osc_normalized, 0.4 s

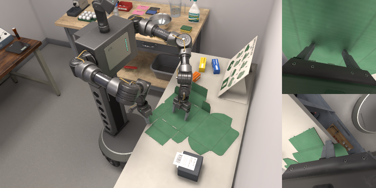R 423 -138 21, 25 -10 -96, -92 30 -26, 0. L 565 28 17, -3 -23 -97, 99 -13 0, 90. Base. Camera 1085 -848 1292, -48 50 -72, 79 61 -11

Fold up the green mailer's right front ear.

[0.008, 0.056, 0.203, 0.024, -0.005, 0.012, 1.00, 0.000, 0.000, 0.000, 0.000, 0.000, 0.000, -0.64, 0.000, 0.000, 0.000]
